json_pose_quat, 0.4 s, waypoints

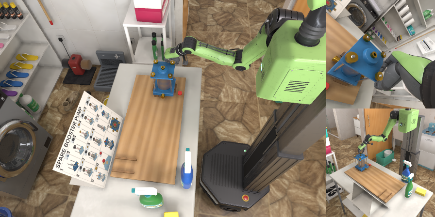R 520 -329 208, -3 -30 -95, 99 -11 0, 20, tips 15 22 125, 15 71 125, 6 44 74, -10 40 66. Base. Camera 340 591 1169, 15 -52 -84, -98 -18 -7
{"arm": {"position": [0.520, -0.329, 0.208], "rotation": [0.104, 0.737, 0.658, -0.114], "gripper": 0.020, "thumb": [0.015, 0.022, 0.125], "index": [0.015, 0.071, 0.125], "middle": [0.006, 0.044, 0.074], "ring": [-0.010, 0.040, 0.066]}, "base": [0.000, 0.000, 0.000]}

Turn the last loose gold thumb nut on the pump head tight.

{"arm": {"position": [0.519, -0.328, 0.208], "rotation": [0.104, 0.734, 0.661, -0.117], "gripper": 0.012, "thumb": [0.015, 0.031, 0.125], "index": [0.015, 0.064, 0.126]}}
